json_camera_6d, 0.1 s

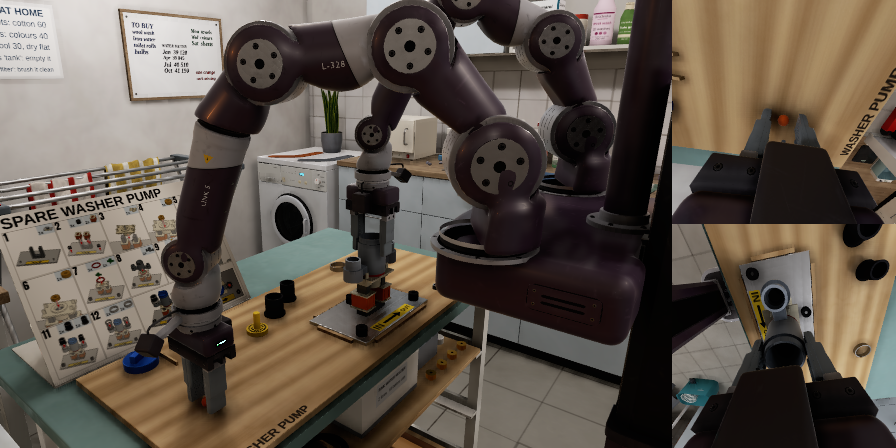R 72 44 964, 1 96 29, -78 -17 60, 55. L -193 256 720, 1 96 29, 78 18 -61, 36. Base. Camera 482, -1 -96 -29
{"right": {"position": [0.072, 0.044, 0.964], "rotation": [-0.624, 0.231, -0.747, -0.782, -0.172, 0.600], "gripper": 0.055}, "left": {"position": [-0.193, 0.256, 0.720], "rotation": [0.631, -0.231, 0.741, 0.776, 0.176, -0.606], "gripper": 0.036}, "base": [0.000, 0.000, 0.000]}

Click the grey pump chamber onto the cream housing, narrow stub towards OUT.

{"right": {"position": [0.073, 0.055, 0.967], "rotation": [-0.624, 0.232, -0.746, -0.781, -0.166, 0.602], "gripper": 0.040}, "left": {"position": [-0.194, 0.257, 0.721], "rotation": [0.631, -0.230, 0.741, 0.776, 0.174, -0.607], "gripper": 0.036}, "base": [0.000, 0.000, 0.000]}
